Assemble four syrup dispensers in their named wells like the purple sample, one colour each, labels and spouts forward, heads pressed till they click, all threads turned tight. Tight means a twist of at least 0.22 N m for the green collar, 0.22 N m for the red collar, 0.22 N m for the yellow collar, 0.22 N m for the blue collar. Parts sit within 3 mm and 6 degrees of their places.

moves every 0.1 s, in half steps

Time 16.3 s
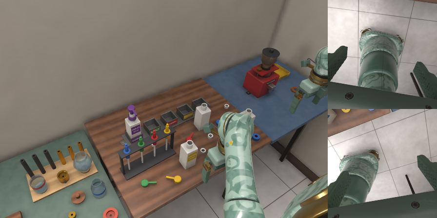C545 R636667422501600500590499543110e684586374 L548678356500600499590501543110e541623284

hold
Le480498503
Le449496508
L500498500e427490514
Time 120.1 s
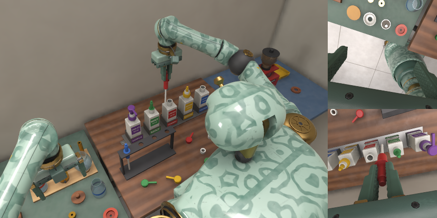C545 R506663459500600499415499447013e572632441 L432668339500600500579500561110e426632270

R530536589
R520528557
R509514527
hold
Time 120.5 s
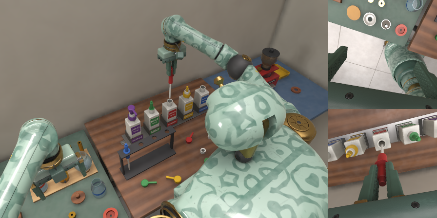C545 R511669473500600499415500447013e572636442 L432668339500600500579500561110e426632270

hold
hold
R501518498
R501542498
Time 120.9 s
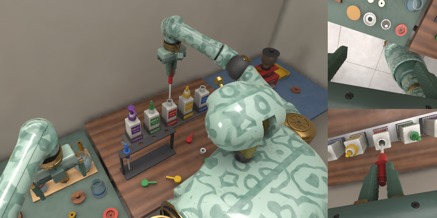C545 R511670473500600500415500447013e572638442 L432668339500600500579500561110e426632270

R500570498
R500588498
R500592498
R500584500
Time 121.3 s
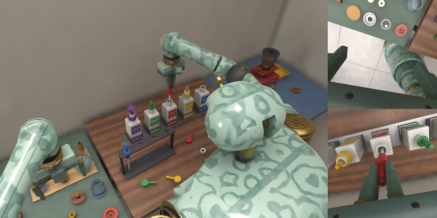C545 R511688472500600500415500447013e574649442 L432668339500600500579500561110e426632270

R502568500
R501554498
R501546498
R500542500
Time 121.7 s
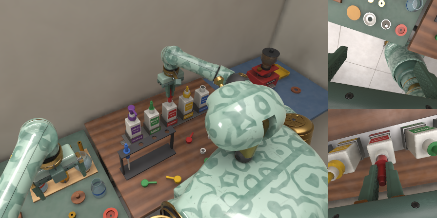C545 R511701472500600500415500447013e575657441 L432668339500600500579500561110e426632270

R500534500
R500526498
R500514498
hold
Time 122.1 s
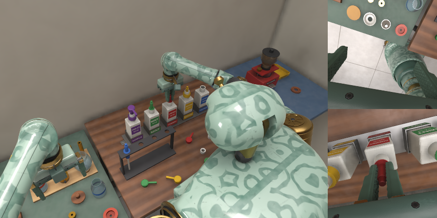C545 R511707472500600500415500447013e575660440 L432668339500600500579500561110e426632270

hold
R502500500500500500540
R502500500500500500540
R500500500500500500533
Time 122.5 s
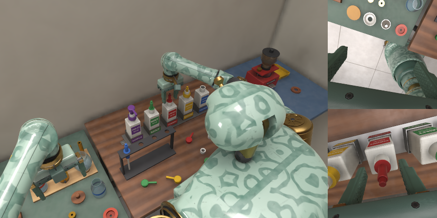C545 R511707472500600500415500447053e575661440 L432668339500600500579500561110e426632270

hold
hold
hold
R502496500
R506490492
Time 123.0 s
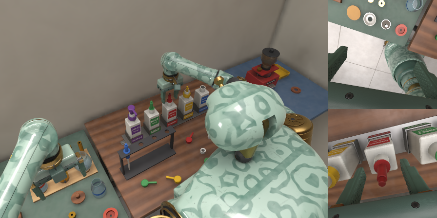C545 R511707472500600500415500447057e575660440 L432668339500600500579500561110e426632270

R514486480
R535500450500492500500
R557520422500484500500
R571536402500478500500
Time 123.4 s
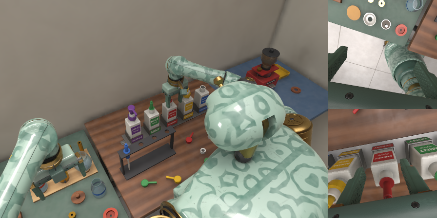C545 R518708463500600501418500442057e587663442 L432668339500600500579500561110e426632270

R577542393498474500500
R576546391498472499500
R576548391498470499500
R577550393498468499500
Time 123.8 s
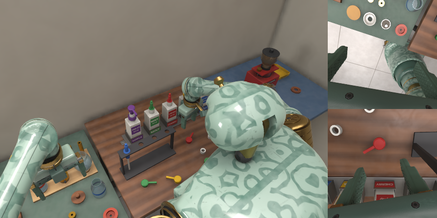C545 R534717440500600501432500427057e606669439 L432668339501600500579500561110e426632270

R577550393498470499500e571530470
R575550395498472499500
R570550399500476498500
R553542423500484500500
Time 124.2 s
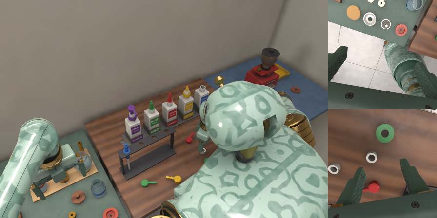C545 R550728417500600501449501414057e621675433 L432668339500600500579500561110e426632269

R535528450498490500500
R519516477
hold
R500500498
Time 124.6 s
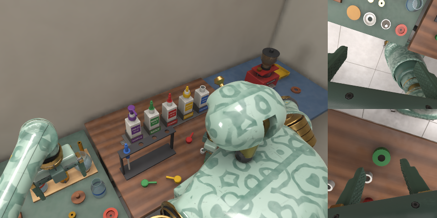C545 R555732411500600500452500412057e625676430 L432668339500600500579500561110e426632270

hold
R500502500
R500516502
R500532502
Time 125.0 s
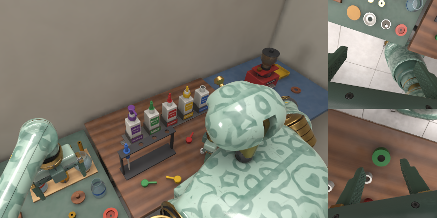C545 R555734411500600500452500412057e625677430 L432668339500600500579500561110e426632270

R500548500
R500558500
R500548500
R502532500
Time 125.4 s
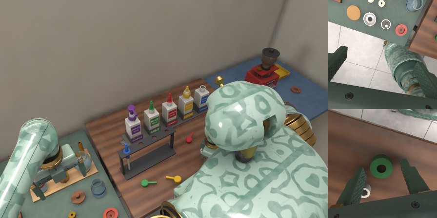C545 R555745411500600500452500412057e625682427 L432668339500600500579500561110e426632270

R502516500
hold
hold
R500498500500500500474
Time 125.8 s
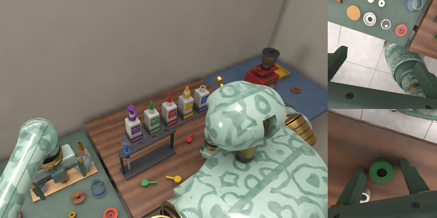C545 R555747411500600500452500412057e625682426 L432668339500600500579500561110e426632270

hold
hold
hold
R500496500500500500494
R500480500
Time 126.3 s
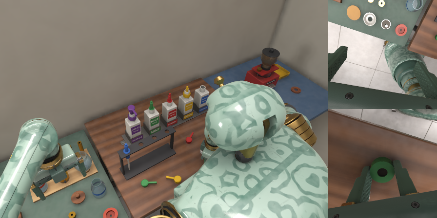C545 R555747411500600500452500412036e625682426 L432668339500600500579500561110e426632270

R497458503500498500500
R482426513500494500500
R465404525500492500500
R448398539500490498500
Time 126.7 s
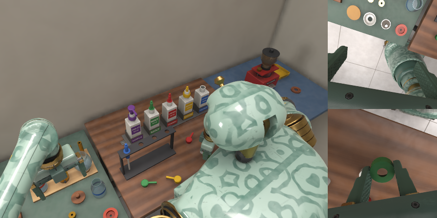C545 R551732414499600500456500410036e621677432 L432668339500600500579500561110e426632270

R434404549500488498500
R425412555500486500500
R420420559500486500500
R416428562500484500500
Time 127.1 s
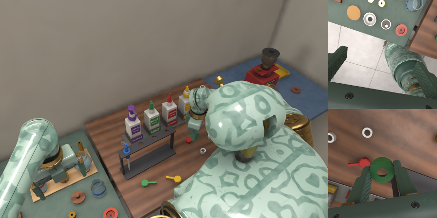C545 R535713426501600500465500406036e605668440 L432668339500600500579500561110e426632270

R413434564500484502500e415472516
R409438567502486501500e412476509
R407444568502486501500
R406450570502486501500
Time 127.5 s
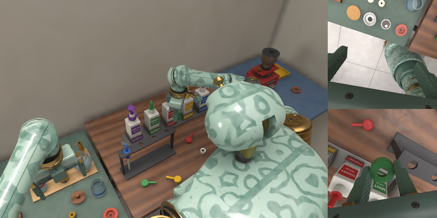C545 R515699440501600499476500403036e585661442 L432668339500600500579500561110e426632270

R406456570502486501500
R404464573502488501500
R410476569503490503500
R434496549502494501500
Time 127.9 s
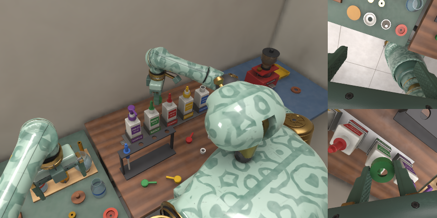C545 R495691455501600499485499401036e562654437 L432668339500600500579500561110e426632270

R462512530
R483512514
R498506507502500501500
R502504501
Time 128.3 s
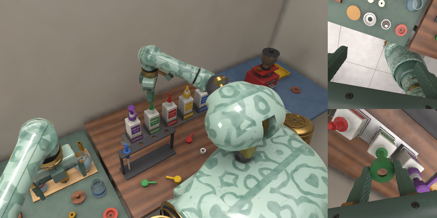C545 R489692459500600500486500401036e555653433 L432668339500600500579500561110e426632270

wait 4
R502500500
hold
hold
hold
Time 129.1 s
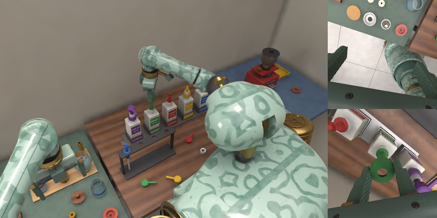C545 R490693459500600500486500401036e555654433 L432668339500600500579500561110e426632270

R502514500
R502528500
R500540500
R500546500
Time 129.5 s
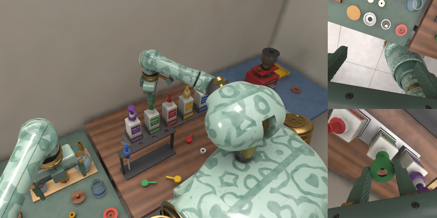C545 R490698459500600500486500401036e555657432 L432668339500600500579500561110e426632270

R500546500
R502544500
R501536498
R501526498500506500500
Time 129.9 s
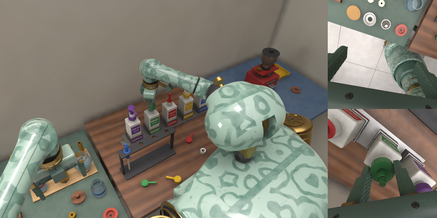C545 R490708459500600500486500401036e556662431 L432668339500600500579500561110e426632270

R500512500500546500500
R500506500500590500500
R502506500500610500500
R502506500500614500500
